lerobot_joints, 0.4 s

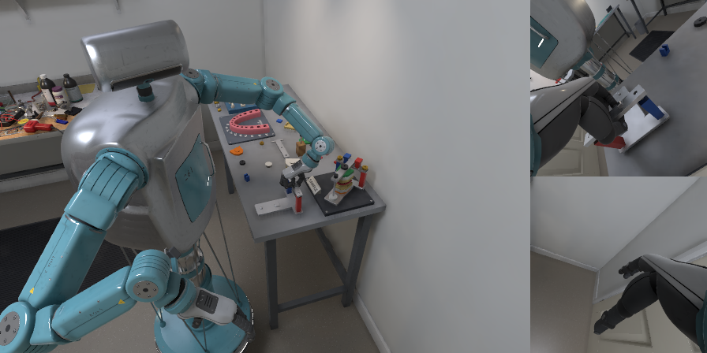R joints -30 50 45 144 58 -83 21, 307 -394 265, 0 0 -100, 100 0 0, 96, tips 15 -12 123, 21 106 124, 4 106 125. L joints 71 40 -98 72 113 -86 -128, 379 258 82, -4 -1 -100, 91 42 -4, 0, tips 17 -40 106, 19 -50 107, 6 -44 64. Torso joints 400. Base. Camera 479 -700 963, -16 75 -65, 98 17 -4
{"right_j1.pos": -30.4, "right_j2.pos": 50.4, "right_j3.pos": 44.6, "right_j4.pos": 143.8, "right_j5.pos": 58.2, "right_j6.pos": -82.6, "right_j7.pos": 21.1, "right_grip.pos": 100, "right_thumb_x.pos": 15.0, "right_thumb_y.pos": -12.0, "right_thumb_z.pos": 123.1, "right_index_x.pos": 21.2, "right_index_y.pos": 105.6, "right_index_z.pos": 124.3, "right_middle_x.pos": 4.0, "right_middle_y.pos": 106.3, "right_middle_z.pos": 125.3, "left_j1.pos": 71.4, "left_j2.pos": 40.0, "left_j3.pos": -98.4, "left_j4.pos": 72.3, "left_j5.pos": 113.0, "left_j6.pos": -86.4, "left_j7.pos": -128.1, "left_grip.pos": 0, "left_thumb_x.pos": 17.4, "left_thumb_y.pos": -40.1, "left_thumb_z.pos": 106.0, "left_index_x.pos": 19.4, "left_index_y.pos": -50.2, "left_index_z.pos": 107.1, "left_middle_x.pos": 6.5, "left_middle_y.pos": -44.0, "left_middle_z.pos": 64.4, "t1.pos": 399.6, "forward.pos": 0.0, "left.pos": 0.0, "turn_left.pos": 0.0}

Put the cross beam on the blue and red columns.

{"right_j1.pos": -30.3, "right_j2.pos": 50.6, "right_j3.pos": 44.4, "right_j4.pos": 143.7, "right_j5.pos": 58.1, "right_j6.pos": -82.6, "right_j7.pos": 21.2, "right_grip.pos": 100, "right_thumb_x.pos": 15.0, "right_thumb_y.pos": -12.0, "right_thumb_z.pos": 123.1, "right_index_x.pos": 21.2, "right_index_y.pos": 105.6, "right_index_z.pos": 124.3, "right_middle_x.pos": 4.0, "right_middle_y.pos": 106.3, "right_middle_z.pos": 125.3, "left_j1.pos": 70.7, "left_j2.pos": 38.5, "left_j3.pos": -98.3, "left_j4.pos": 69.5, "left_j5.pos": 112.8, "left_j6.pos": -86.5, "left_j7.pos": -129.4, "left_grip.pos": 0, "left_thumb_x.pos": 18.4, "left_thumb_y.pos": -46.7, "left_thumb_z.pos": 102.7, "left_index_x.pos": 20.3, "left_index_y.pos": -44.6, "left_index_z.pos": 103.7, "left_middle_x.pos": 6.4, "left_middle_y.pos": -45.1, "left_middle_z.pos": 63.4, "t1.pos": 399.6, "forward.pos": 0.0, "left.pos": 0.0, "turn_left.pos": 0.0}
